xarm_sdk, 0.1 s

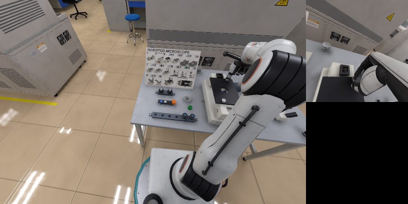R 687 -330 890, 0 0 -100, 85 -53 0, 8, tips 20 45 177, 23 86 178, 9 63 108, -13 57 96, -30 57 86. Base. Camera 15 161 1435, 59 5 -80, 9 -100 0
arm.set_servo_cartesian([687.0, -329.8, 890.3, -179.9, -0.2, 57.9])
arm.set_gripper_position(50)
arm.move_thumb(20.3, 44.9, 177.0)
arm.move_index(22.7, 86.1, 178.3)
arm.move_middle(8.5, 62.6, 107.5)
arm.move_ring(-13.4, 56.9, 96.3)
arm.move_little(-30.0, 56.7, 86.0)
base.move(0.0, 0.0, 0.0)

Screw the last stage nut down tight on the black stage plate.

arm.set_servo_cartesian([687.2, -329.4, 890.6, -179.8, -0.2, 57.9])
arm.set_gripper_position(80)
arm.move_thumb(23.3, 40.9, 177.0)
arm.move_index(21.7, 91.1, 178.3)
arm.move_middle(8.3, 62.6, 106.9)
arm.move_ring(-13.4, 56.9, 96.4)
arm.move_little(-29.8, 56.7, 86.1)
